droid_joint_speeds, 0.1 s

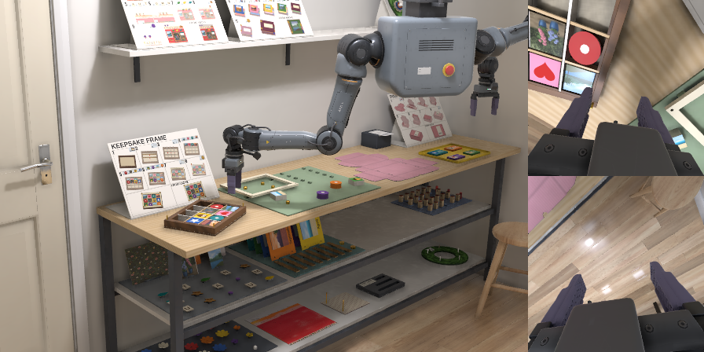R joints -36 106 16 102 -66 9 111, 389 -533 304, 0 0 -100, 0 -100 0, 94. L joints 5 7 69 87 -23 -95 13, 236 635 92, 0 0 -100, 86 -51 0, 65. Torso joints 668. Base. Camera -2295 1259 908, 92 -27 -28, -28 -96 1

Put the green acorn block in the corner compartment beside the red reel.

[0.01, -0.01, -0.01, 0.00, -0.01, 0.00, -0.01, 0.00, -0.29, -0.55, -0.57, 0.68, -0.03, -0.03, 0.19, 0.30, 0.000, 0.000, 0.000, 0.00]
